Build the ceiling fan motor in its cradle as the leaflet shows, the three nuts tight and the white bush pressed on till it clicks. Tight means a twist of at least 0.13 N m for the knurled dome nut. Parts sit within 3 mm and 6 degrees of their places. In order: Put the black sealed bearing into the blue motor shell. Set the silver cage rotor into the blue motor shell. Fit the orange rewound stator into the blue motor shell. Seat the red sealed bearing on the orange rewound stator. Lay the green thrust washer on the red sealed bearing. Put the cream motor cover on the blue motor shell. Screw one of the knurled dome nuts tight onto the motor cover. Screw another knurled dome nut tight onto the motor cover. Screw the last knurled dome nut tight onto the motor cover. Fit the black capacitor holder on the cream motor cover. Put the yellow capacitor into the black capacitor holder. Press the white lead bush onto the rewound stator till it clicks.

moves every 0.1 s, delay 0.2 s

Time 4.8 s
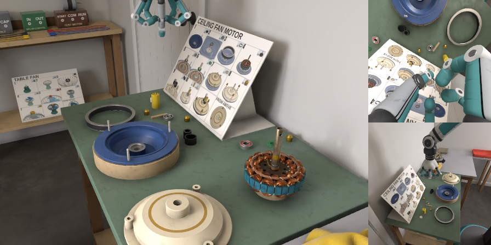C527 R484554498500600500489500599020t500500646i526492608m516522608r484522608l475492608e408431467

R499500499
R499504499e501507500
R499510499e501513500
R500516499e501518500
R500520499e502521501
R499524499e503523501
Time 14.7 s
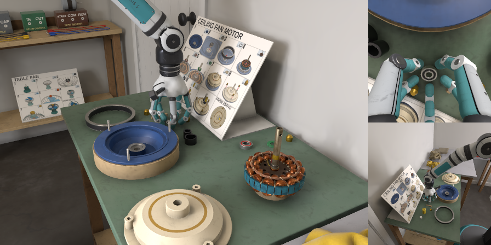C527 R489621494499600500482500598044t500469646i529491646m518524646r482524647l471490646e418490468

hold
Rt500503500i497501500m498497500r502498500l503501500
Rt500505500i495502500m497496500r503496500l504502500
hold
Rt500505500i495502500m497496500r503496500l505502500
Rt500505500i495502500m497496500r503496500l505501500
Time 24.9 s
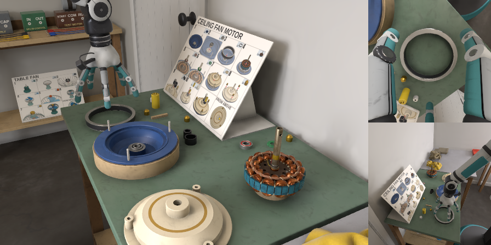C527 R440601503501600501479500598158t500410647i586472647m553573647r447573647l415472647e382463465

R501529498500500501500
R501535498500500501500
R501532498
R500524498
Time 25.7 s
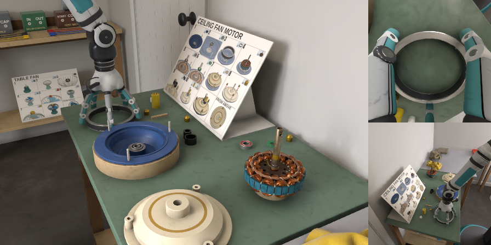C527 R440620503500600500478500598158t500410647i586472647m553573647r447573647l415472647e394471472

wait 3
Rt500503500i497501500m498497500r502497500l503501500
Rt500505500i495502500m497496500r503496500l505502500
hold
Ri496501499m498497499r502497499l503501499
Rt500498500i501500500m500501500r502497500l498499500
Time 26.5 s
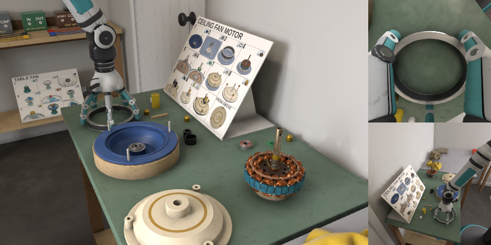C527 R440620503500600500478500598156t500413647i582473647m550569647r450569647l418473647e395472472

Rt500500501i498501501m499499500r501499500l501500500
Rt500508502i488504503m493491503r506492503l512504503
Rt500516503i477508504m487481504r513482504l523507504
Rt500520503i471510504m483476504r517476504l528509504
Ri472509504r517477504
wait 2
R500494499
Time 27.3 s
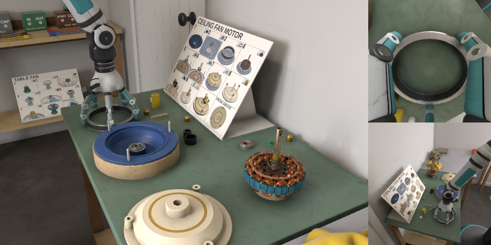C527 R440620503500600500478499598151t500416647i580474647m549567647r451567647l421474647e395472472

R500487499
R500479499
R500476499
R500481499
hold
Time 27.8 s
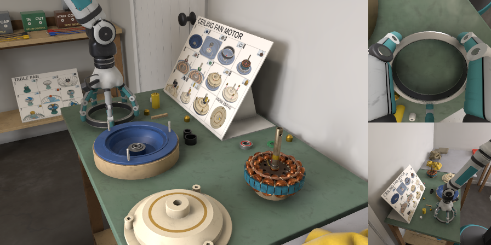C527 R440617503500600500478500598151t500416647i580474647m549567647r452567647l421474647e392469470

hold
hold
hold
hold
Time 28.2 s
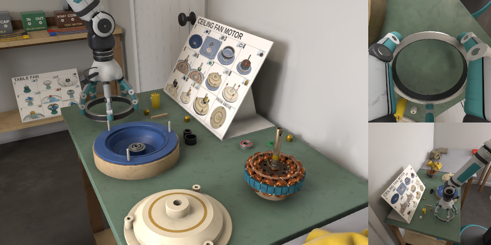C527 R440612503500600500478500598151t500416647i580474647m549567647r452567647l421474647e389467469

R505485487
R512472475500501500500
R517464465
R519464460500502500500
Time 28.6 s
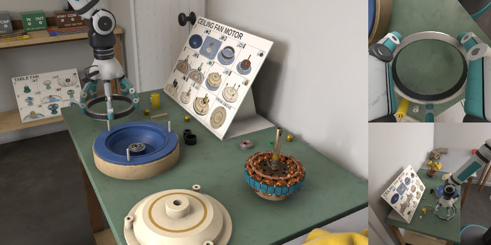C527 R441610501500600500478500598151t500416647i580474647m549567647r452567647l421474647e389467467

R521468456
R523474453499502500500i472510504m483477504r517478504l526510504
R525483450499502500500
R526491448499502500500
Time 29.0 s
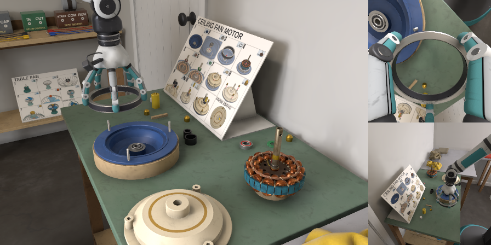C527 R451595482500600501480499598151t500416647i580474647m549567647r452567647l421474647e383461456

R526497448500502500500
R525501451500502500500
R520511460
R513520472499501499500
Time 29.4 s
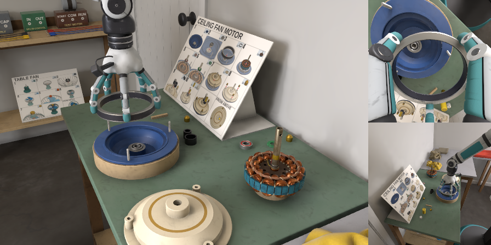C527 R463592460499600501484499599151t500416647i580475647m548568647r451567647l421475647e386462449

R506524487
R502521497
R499511501
hold
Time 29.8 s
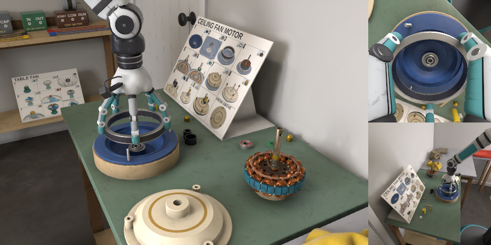C527 R468601450499600501485499599151t500416647i580475647m548568647r451567647l421475647e395466446

R499497500
hold
R500499500
R499503500
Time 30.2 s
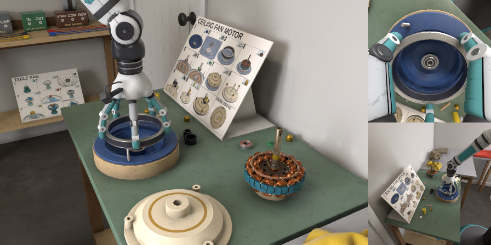C527 R468603450500600500485500599151t500416647i580475647m549568647r451567647l421475647e397467446

R498508500
R498509500
R499508501
R500506501
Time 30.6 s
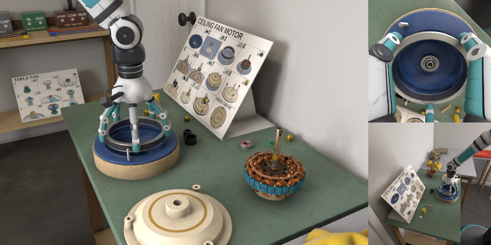C527 R468606450500600500485500599151t500416647i580475647m548568647r451567647l421475647e399468446

R499505500
R499503499
hold
R499499500
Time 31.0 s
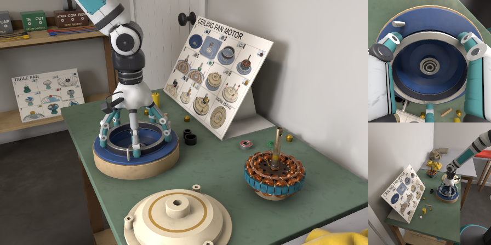C527 R468609451500600501485499599151t500416647i580475647m549568647r452567647l421475647e401470446

Rm483477504r516479504l526510504
R499501500t500513503i479507504m487483504r512484504l519508504
Rt500504501i493502502m496494502r504495502l506503502
Rt500499500i501500500m500501500r500500501l499500500
Rr500501500
Rt500499500i501500500m500501500
Rr500500501l500500501
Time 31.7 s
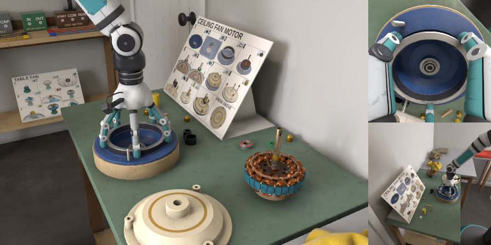C527 R468610451500600500485500599152t500415647i580474647m549568647r451568647l420475647e401470446

Rt500498501i502499501m501502501r498502501l498499501
Rt500497501i503499501m502502501r498503501l497499501
Rt500497500i503499501m502502501r498502500
Rr500500499
R499499499i499500500m500499500r501499500
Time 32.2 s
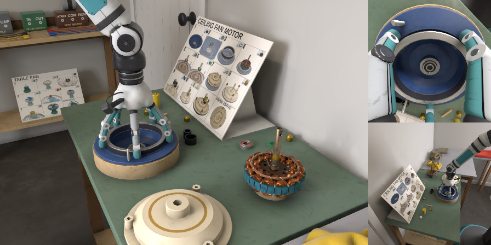C527 R468610451500600500485500599158t500411647i585473647m552572647r448572648l416473647e401470446

R499493499m499499500l501500500
R499485499
R499475499r499500499l500500499
R500469500m501501499r499501499l499499499
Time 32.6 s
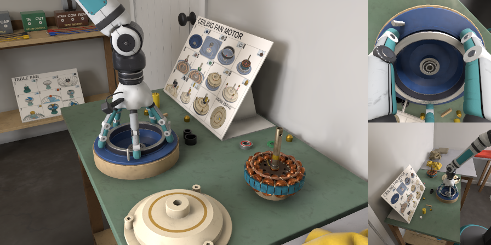C527 R468609451500600500485500599158t500410647i585473647m552572648r449572647l415473648e401470446

R500470500
R500476500r499501500
R499486500
R499495500l499500500
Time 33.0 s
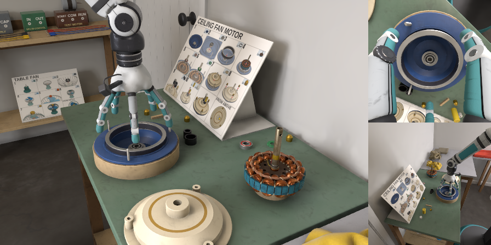C527 R468597451500600500485500599158t500410647i585473647m552572647r448572647l416473647e393465446

hold
hold
B500497500
B502490499
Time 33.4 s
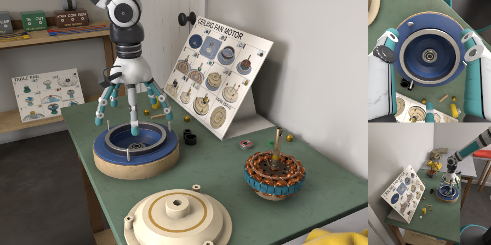C527 R468594451500600500485500599158t500410647i585473647m553573647r447573647l414472647e391464446

B504479497
B506468495
B507458494
B508450494
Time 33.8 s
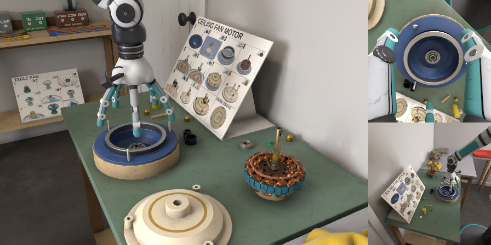C527 R471594448500600500485500599158t500410647i585473647m553573647r447573647l414472647e395464442

B509443493
B510438492
B511436491
B511435491
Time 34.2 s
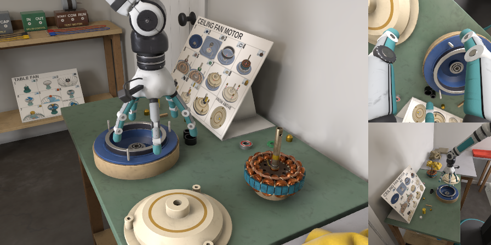C527 R485594428500600500487500599158t500410647i585473647m553573647r447573647l414472647e408464424

B510437492
B509440493
B509445493
B508453493
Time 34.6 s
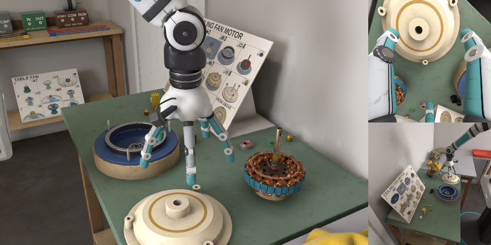C527 R503594402500600500490500599158t500410647i585473647m553573647r447573647l414472647e426464401

B507462494
B505471496
B503481498
hold
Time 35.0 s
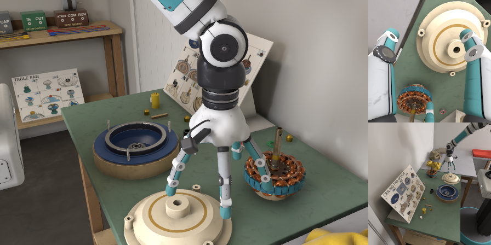C527 R516594382500600501492499600158t500410647i585473647m553573647r447573647l414472647e439464382

hold
hold
hold
hold
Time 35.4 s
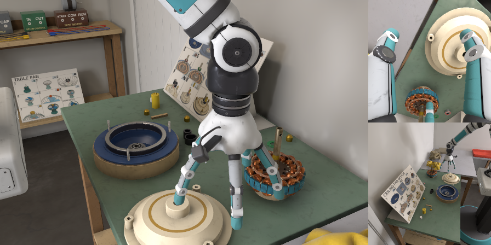C527 R519594378500600501492499600158t500410647i585473647m553573647r447573647l414472647e442464378

hold
hold
hold
R503494504t500504500i497501500m498497500r502497500l503501500
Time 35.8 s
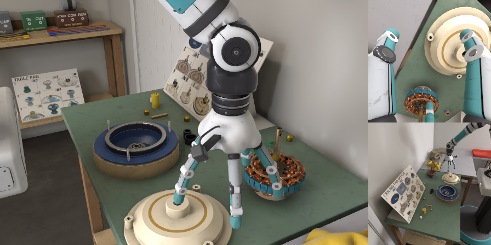C527 R519594378500600500492500600158t500410647i585473647m553573647r447573647l414472647e442464378

R508488510500499500500t500507500i494502500m496494500r504494500l507502500
R512484514t500510500i491502500m494492500r505492500l509503500
R514483517500498500500t500510499i490503499m494492499r506492499l510503499
R516482519t500509499i490503499m494491499r506492499l510503499
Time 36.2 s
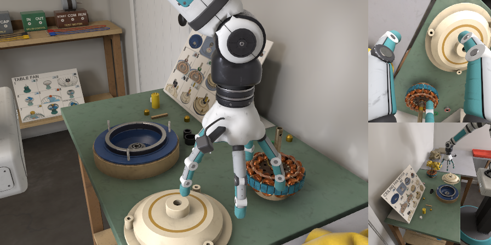C527 R521592380500600500491500600156t500414647i582474647m550570647r450570647l418473647e442464379

R517482520500498500500t500507500i490503500m494491500r506492500l510503500
R517483521t500506500i490503500m494491500r506492500l510503500
R518485521500498500500t500506500i490503500m493491500r506491500l510503500
R519486522t500507500i489504500m493491500r507491500l511503500
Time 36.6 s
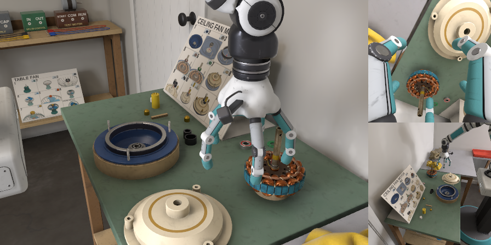C527 R529583389500600500488500599129t500426647i568478647m542557646r458558647l432478647e443465382

R519487522501498499500t500507500i489504500m493491500r507491500l511504500
R519488523501498499500t500508500i489504500m493491500r507491500l511504500
R519489523500498500500t500508500i489504500m493490500r507490500l511504500
R519492522500498500500t500509500i489504500m493490500r507490500l511504500
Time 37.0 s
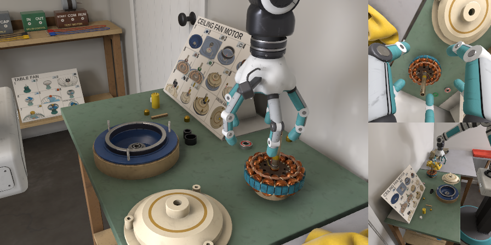C527 R537578399500600500486500599105t500435647i555482647m534547646r466548647l444482647e447467385

R518494521t500509500i488504500m493490500r507490500l511504500
R516499518500499500500t500509500i488503500m493491500r507490500l512504500
R513503515500498500500t500510500i488503500m493491500r507490500l512504500
R509505511t500511500i489503500m493491500r507490500l512503500
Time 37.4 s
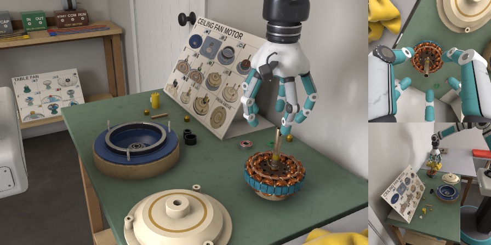C527 R545575409500600500483500599080t500445647i542487647m526536646r474537647l457486647e453472389

R505505507t500511500i495502500m498496500r503495500l505501500
R502503503t500511500i495502500m497496500r503496500l505501500
Rt500511500
Rt500503499i494502498m497496499r504495498l506502498
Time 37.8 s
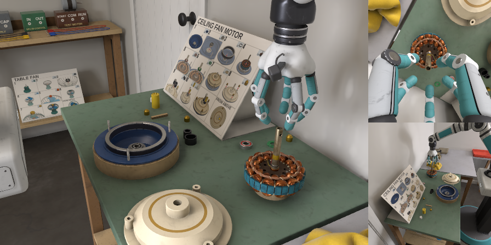C527 R549577414500600499482500598058t500457647i532489647m520527646r480527647l468489647e457476392

Rt500512495i481506491m488483492r512483491l519507491
R500502499t500502500i501500500m500499500r500499500l500501500
R500515499t500504499i497501499m498497499r502497499l503501499
R501529498501500500500t500509497i492503496m495493495r505493496l508502496
